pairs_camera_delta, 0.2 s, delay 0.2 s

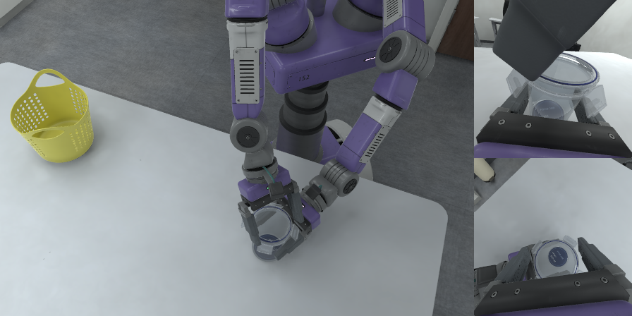R 82 141 917, 26 87 41, -87 40 -29, 94. L 66 182 994, -77 61 -18, -61 -63 48, 80. Camera 954, 0 -60 -80

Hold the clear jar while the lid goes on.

R: position x=+2 y=+4 z=-4 | L: position x=-1 y=+1 z=+3 rotation rx=+0.4 ry=+0.1 rz=+0.0 grip=-10
